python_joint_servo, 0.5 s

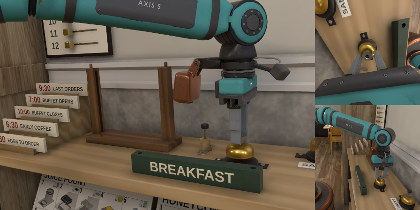R joints 24 13 88 0 80 -129, 721 -296 925, -1 1 -100, -97 -26 0, 36. Camera 151 -645 1129, 68 70 -20, 71 -71 -7
arm.servo_j([0.424, 0.222, 1.536, 0.006, 1.389, -2.260])
arm.gripper.move(0.036)

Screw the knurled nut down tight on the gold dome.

arm.servo_j([0.420, 0.219, 1.538, -0.005, 1.379, -1.267])
arm.gripper.move(0.000)
